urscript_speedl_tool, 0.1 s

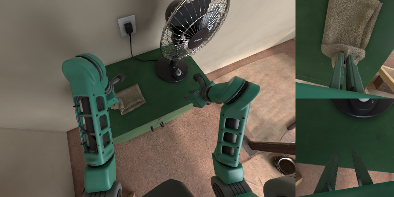R 212 485 207, -19 91 36, 71 -12 69, 32. L -157 462 167, 4 100 2, 50 0 -87, 7. Base. Camera 1425, 0 93 36, 100 0 0

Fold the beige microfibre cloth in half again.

speedl(in_tool([0.000, 0.000, 0.000, 0.00, 0.00, 0.00]), a=5) # right
rq_move(177) # right
speedl(in_tool([0.121, -0.001, 0.007, 0.01, -0.70, -0.06]), a=5) # left
rq_move(241) # left
set_base([0.000, 0.000, 0.00])
